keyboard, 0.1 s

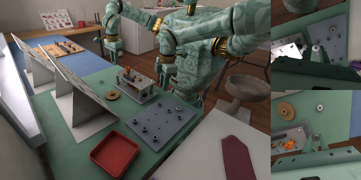R -123 330 730, -2 100 0, -65 -1 76, 24. L 123 347 500, 0 100 -1, 22 -1 -98, 25. Base. Camera 461, -1 59 81, 100 1 0

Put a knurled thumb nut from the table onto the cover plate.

R> d18 r4 s2 q4 x6 L> a15 r8 w4 q13 x6
